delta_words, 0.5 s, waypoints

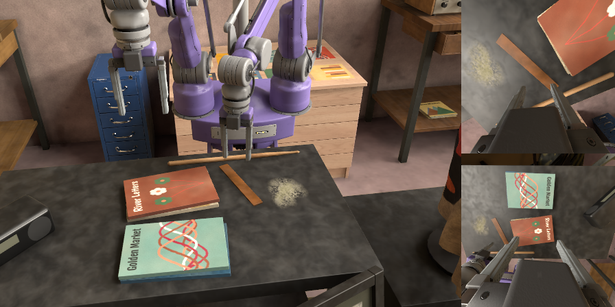R -195 398 810, 0 100 0, -100 0 -4, 80. L 1 619 965, -1 100 0, -97 -1 25, 52. Camera 686, -1 54 84, 100 3 0

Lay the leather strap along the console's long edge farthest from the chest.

R right 0 L right 3 up 1 near 37 ccw 34 open 4
